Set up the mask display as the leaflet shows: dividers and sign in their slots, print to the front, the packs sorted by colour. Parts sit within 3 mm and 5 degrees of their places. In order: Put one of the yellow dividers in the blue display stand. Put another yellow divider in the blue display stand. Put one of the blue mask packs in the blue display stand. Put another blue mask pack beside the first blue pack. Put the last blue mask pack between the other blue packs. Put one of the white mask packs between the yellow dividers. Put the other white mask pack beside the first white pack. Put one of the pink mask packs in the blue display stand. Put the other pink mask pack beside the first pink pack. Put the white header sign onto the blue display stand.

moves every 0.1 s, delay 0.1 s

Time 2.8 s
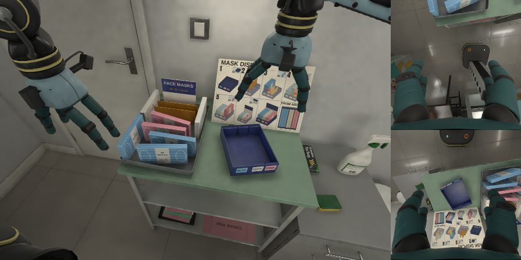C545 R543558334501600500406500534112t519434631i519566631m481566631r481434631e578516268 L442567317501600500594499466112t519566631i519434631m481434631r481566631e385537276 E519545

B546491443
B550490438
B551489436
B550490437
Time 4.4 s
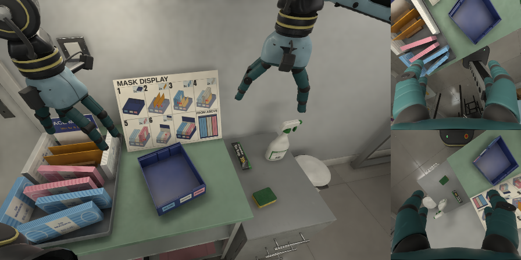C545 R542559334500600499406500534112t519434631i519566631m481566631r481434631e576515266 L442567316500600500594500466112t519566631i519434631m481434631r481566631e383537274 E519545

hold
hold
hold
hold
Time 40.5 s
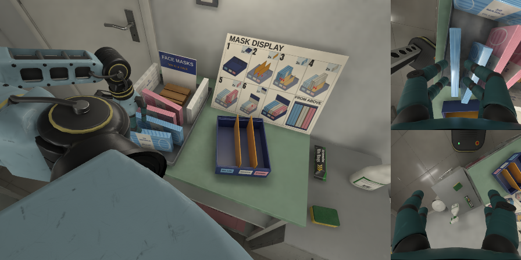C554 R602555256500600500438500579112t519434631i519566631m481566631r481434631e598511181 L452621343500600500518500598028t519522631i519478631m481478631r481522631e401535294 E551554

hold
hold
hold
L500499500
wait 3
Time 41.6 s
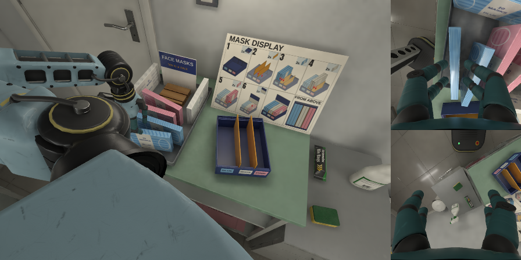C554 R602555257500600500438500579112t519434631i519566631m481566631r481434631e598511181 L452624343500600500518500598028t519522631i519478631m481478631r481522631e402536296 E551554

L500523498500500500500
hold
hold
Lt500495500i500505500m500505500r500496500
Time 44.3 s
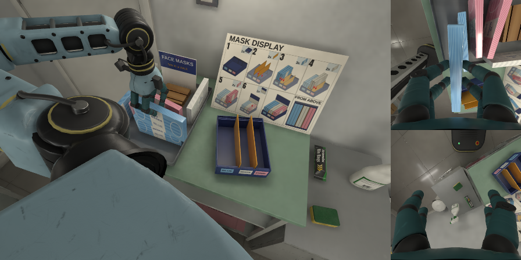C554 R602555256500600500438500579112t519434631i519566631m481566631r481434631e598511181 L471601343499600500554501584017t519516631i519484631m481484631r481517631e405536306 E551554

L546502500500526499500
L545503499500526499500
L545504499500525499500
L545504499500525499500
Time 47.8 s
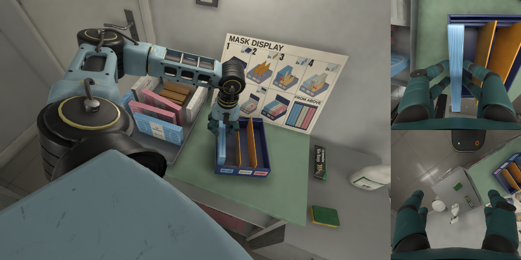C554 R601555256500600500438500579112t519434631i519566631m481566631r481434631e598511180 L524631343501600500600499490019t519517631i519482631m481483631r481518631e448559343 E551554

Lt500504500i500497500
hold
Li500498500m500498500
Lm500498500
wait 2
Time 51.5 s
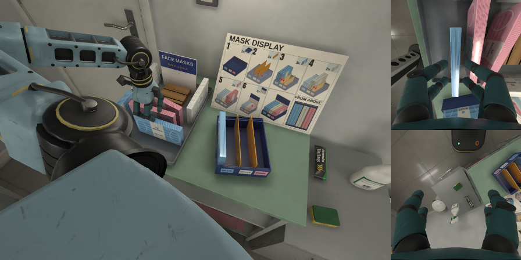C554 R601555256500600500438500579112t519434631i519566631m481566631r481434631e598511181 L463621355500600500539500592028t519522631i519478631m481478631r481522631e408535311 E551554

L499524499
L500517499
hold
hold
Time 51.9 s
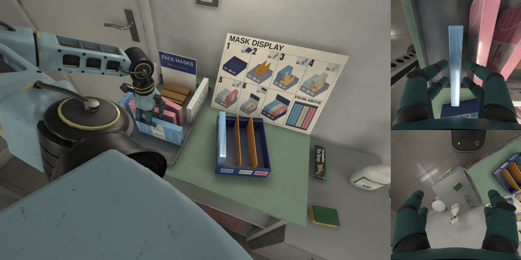C554 R601555256500600500438500579112t519434631i519566631m481566631r481434631e598511180 L463629354500600500539501592028t519522631i519478631m481478631r481522631e410536314 E551554

Lt500495500i500506500m500505500r500496500
hold
Lt500495500m500505500
Lt500495500i500506500m500505500r500496500
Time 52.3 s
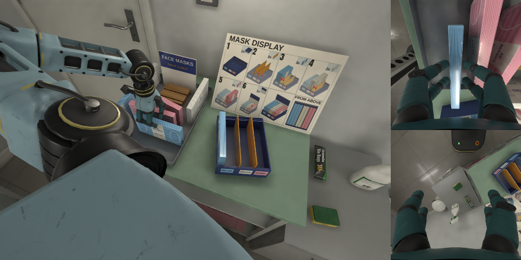C554 R601555256500600500438500579112t519434631i519566631m481566631r481434631e598511181 L463630354500600500539500592020t519519631i519482631m481481631r481519631e410536315 E551554

Lt500500499i500501499m500502500r500501500
Lt500496498i500508497m500506498r500495498
Lt500492497i500514494m500512495r500488496
Lt500488496i500518493m500516493r500483494
hold
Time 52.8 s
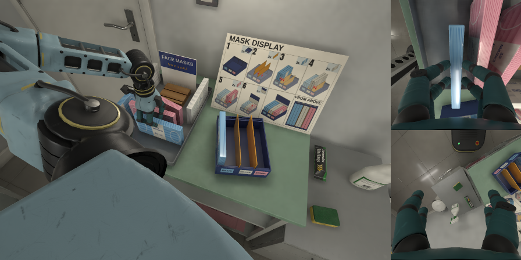C554 R601555256500600500438500579112t519434631i519566631m481566631r481434631e598511180 L463630354500600500539500592017t519517631i519484631m481484631r481517630e410536315 E551554

hold
L500480499
L500459499
L500441498e488493477
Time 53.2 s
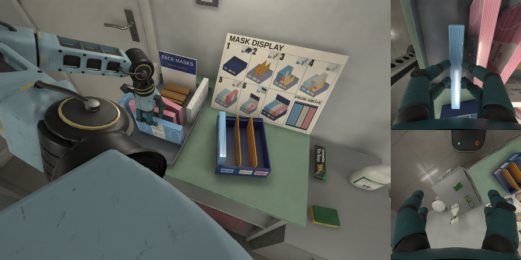C554 R601555256500600500438500579112t519434631i519566631m481566631r481434631e598511180 L463627354500600500538500592017t519517631i519484631m481484631r481517630e410536314 E551554

L501433497500501500500e489495478
L510436496500506500500e494499488
L520444495500512500500e500502501
L531457494499519500500e506507515
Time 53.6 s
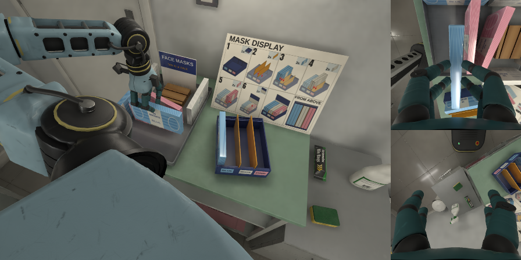C554 R602555256500600500438500579112t519434631i519566631m481566631r481434631e598511181 L466605354500600501543499590017t519517631i519484631m481484631r481517630e407534308 E551554

L540467493499523500500
L546476492499525500500
L549482491500525500500
L551487490500525500500
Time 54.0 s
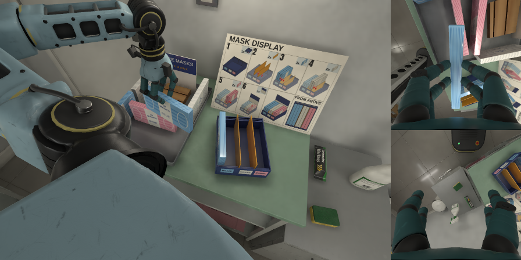C554 R602555256500600500438500579112t519434631i519566631m481566631r481434631e598511180 L477597352499600500562500579017t519517631i519484631m481484631r481517630e409536314 E551554

L552490490500525499500
L552492490500525499500
L552494490500525499500
L553495490500526499500
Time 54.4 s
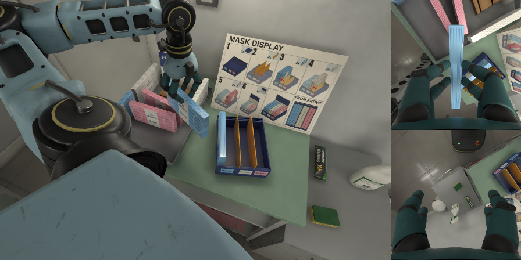C554 R601555256500600500438500579112t519434631i519566631m481566631r481434631e598511180 L493594350499600500581500559017t519517631i519484631m481484631r481517630e418541326 E551554

L553497490500526499500
L553498490500525499500
L552500490500525500500
L552502490500525500500
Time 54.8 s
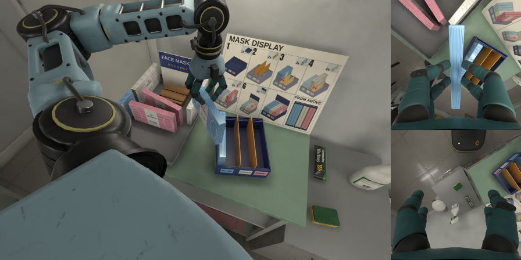C554 R601555256500600500438500579112t519434631i519566631m481566631r481434631e598511180 L510593347500600500594500534017t519517631i519484631m481484631r481517630e432547337 E551554

L551506490500525499500
L549513490501525499500
L546520491501524499500
L536530492501520499500
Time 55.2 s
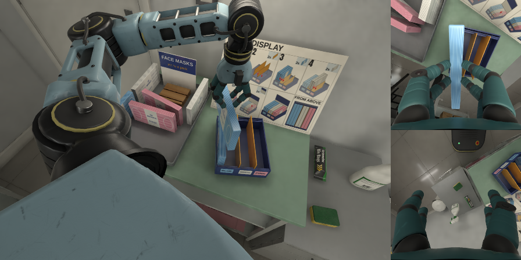C554 R601555256500600500438500579112t519434631i519566631m481566631r481434631e598511180 L526596344499600500600501507017t519517631i519484631m481484631r481517630e449553344 E551554

L526536494500514499500
L515529496
L506518498
hold
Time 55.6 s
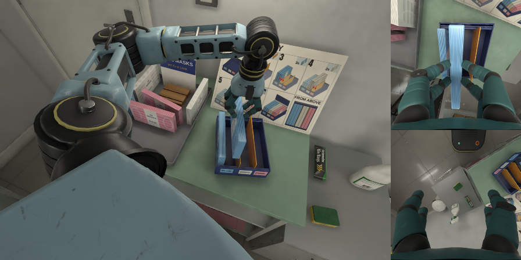C554 R601555256500600500438500579112t519434631i519566631m481566631r481434631e598511180 L535606342500600499600500492017t519517631i519484631m481484631r481517630e458558345 E551554

hold
hold
hold
L499507499
L499517498
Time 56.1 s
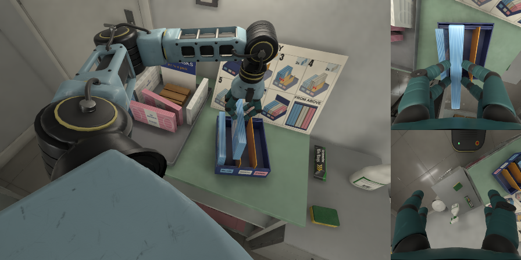C554 R601555256500600500438500579112t519434631i519566631m481566631r481434631e598511180 L535607343500600500600500492017t519517631i519484631m481484631r481517630e458559345 E551554

L499528498
L500535498
L501540499
L501541499e503511498
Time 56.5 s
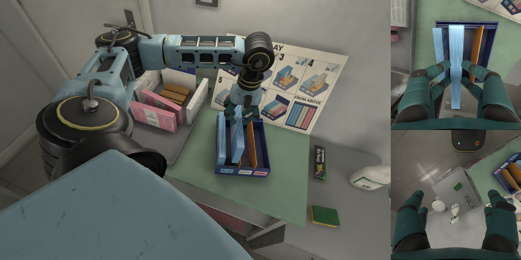C554 R601555256500600500438500579112t519434631i519566631m481566631r481434631e598511180 L535614342500600500600500492017t519517631i519484631m481484631r481517630e458561345 E551554

L501538499e504508499
L500530499
L500519498
hold
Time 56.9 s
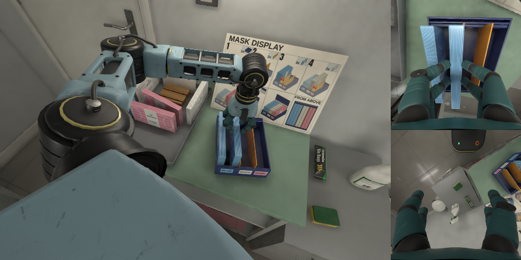C554 R601555256500600500438500579112t519434631i519566631m481566631r481434631e598511180 L535627342500600500600500492017t519517631i519484631m481484631r481517630e459564344 E551554

hold
hold
hold
Lt500495498i500508497m500508497r500492497
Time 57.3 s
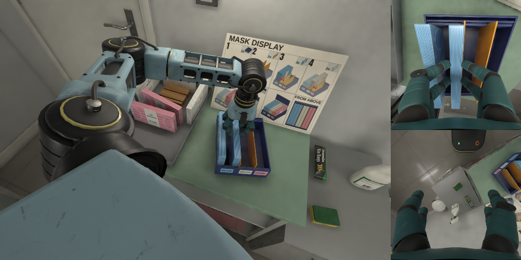C554 R601555256500600500438500579112t519434631i519566631m481566631r481434631e598511180 L535629342500600500600500492019t519518631i519483631m481483631r481518631e459564344 E551554

Lt500501500i500500501m500499500r500499500
Lt500502500i500498500m500498500r500502500
Lt500504500i500496500m500496500r500504500
L499500500500501500500
Lt500502500m500498500
Li500498500m500498500
hold
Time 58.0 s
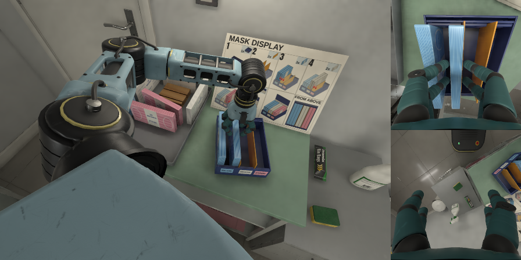C554 R601555256500600500438500579112t519434631i519566631m481566631r481434631e598511180 L535629342500600500600500491025t519521631i519480631m481480631r481521631e459564344 E551554

Lt500501500
Li500499500
Lr500501500
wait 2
L496481499
L490463501
L474455505500502500500
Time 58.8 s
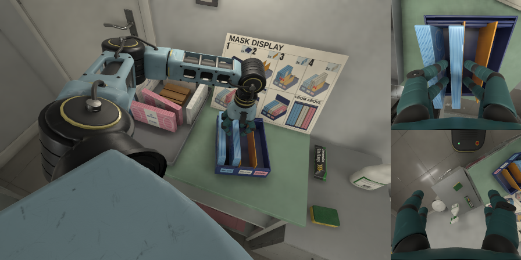C554 R601555256500600500438500579112t519434631i519566631m481566631r481434631e598511180 L535626342500600500600500491028t519522631i519478631m481478631r481522631e458562344 E551554

L456460510500504500500
L441471514500505500500
L433480516500506501500
L429488516500506501500
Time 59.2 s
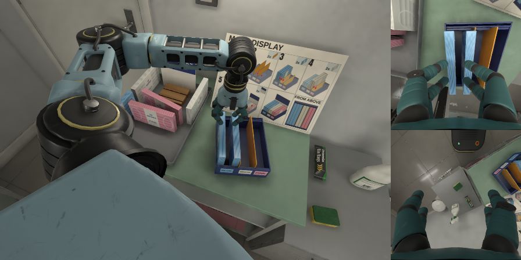C554 R601555256500600500438500579112t519434631i519566631m481566631r481434631e598511180 L524615345501600500599499488028t519522631i519478631m481478631r481522631e447557343 E551554

L428492517500506501500
L427496517500506501500
L427498517500506501500
L427500516500506501500
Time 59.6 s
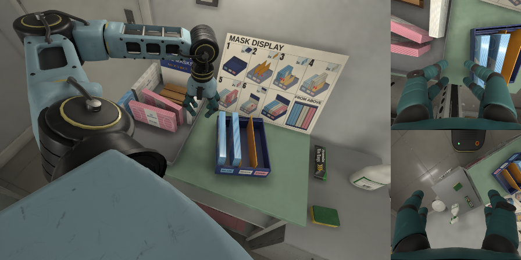C554 R601555256500600500438500579112t519434631i519566631m481566631r481434631e598511180 L500612352501600500598499480028t519522631i519478631m481478631r481522631e424544331 E551554

L428501516500506501500
L428502516500506501500e469475460
L428502517500506500500e474479461
L428503517500505500500e478483463
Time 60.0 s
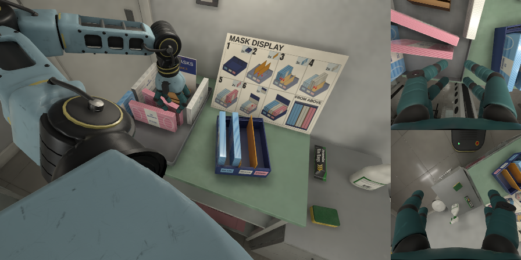C554 R601555256500600500438500579112t519434631i519566631m481566631r481434631e598511180 L480613357500600500597500475028t519522631i519478631m481478631r481522631e415536322 E551554

L428504516500505500500e482485466
L428504516500506501500e486489471
L428504516500506501500e489492476
L428506516500506501500e491496480
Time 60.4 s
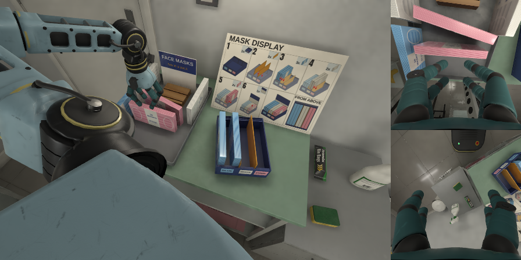C554 R601555256500600500438500579112t519434631i519566631m481566631r481434631e598511180 L457614363501600500595499469028t519522631i519478631m481478631r481522631e408531310 E551554

L430508516501506501500
L436513514501505501500
L446515512501504501500
L464512507
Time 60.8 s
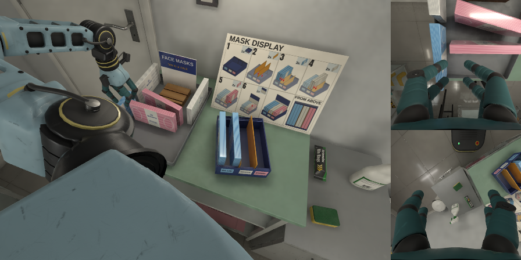C554 R602555256500600500438500579112t519434631i519566631m481566631r481434631e598511181 L435617369501600500593499463028t519522631i519478631m481478631r481522631e406531305 E551554

L481507503
hold
L498500499
hold
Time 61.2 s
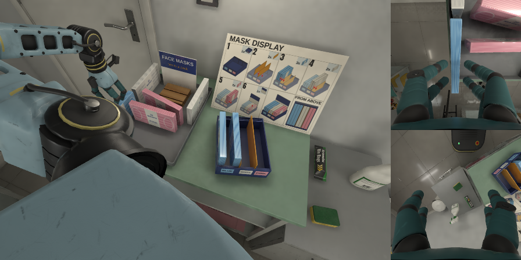C554 R602555256500600500438500579112t519434631i519566631m481566631r481434631e599511180 L427621371500600500592500461028t519522631i519478631m481478631r481522631e406531305 E551554

hold
L499510499
L499519498
L500525498
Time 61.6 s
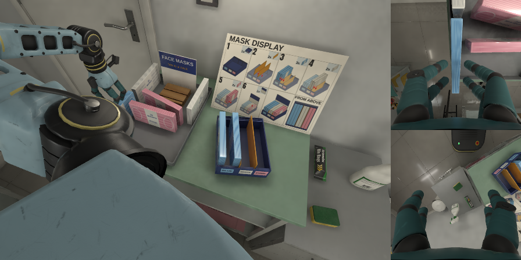C554 R602555256500600500438500579112t519434631i519566631m481566631r481434631e598511181 L426622371500600500592500461028t519522631i519478631m481478631r481522631e406532306 E551554

L500524498
L500517499
hold
hold
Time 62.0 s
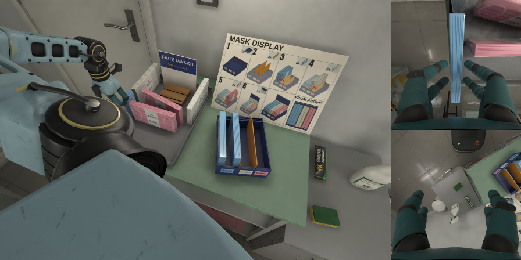C554 R602555256500600500438500579112t519434631i519566631m481566631r481434631e598511180 L426629371500600500592500461028t519522631i519478631m481478631r481522631e407533308 E551554

Lt500496500i500506499m500505500r500496500
Li500506499
Li500505500
Lt500496500i500504500m500505500r500496500
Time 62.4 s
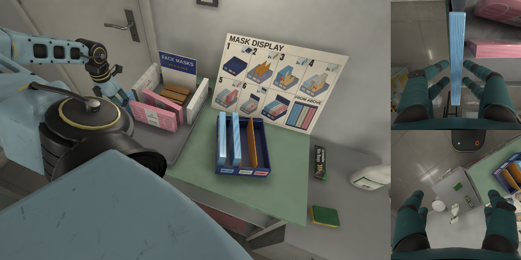C554 R602555256500600500438500579112t519434631i519566631m481566631r481434631e598511180 L426630371500600500592500461022t519519631i519481631m481481631r481520631e407534309 E551554

Lt500501500i500499500m500500501r500496500
Lt500499500i500502499m500502499r500498500
Lt500495499i500509497m500509497r500493498
Lt500491497i500515495m500515494r500487495
Lt500490496i500516493m500517493r500484493
Li500515494m500515494
Lr500485494
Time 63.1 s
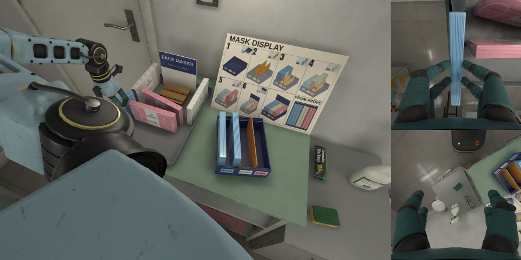C554 R602555256500600500438500579112t519434631i519566631m481566631r481434631e598511180 L426630371500600500592500461017t519517631i519484631m481484631r481517631e407534309 E551554

hold
hold
L500480498e496498491
L500460498
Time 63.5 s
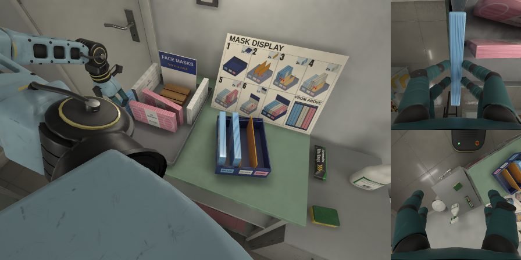C554 R602555256500600500438500579112t519434631i519566631m481566631r481434631e598511180 L426629371500600500592500461017t519517630i519484630m481484631r481517630e407533308 E551554

L500442498
L500433498
L503430497
L509431496e498488484
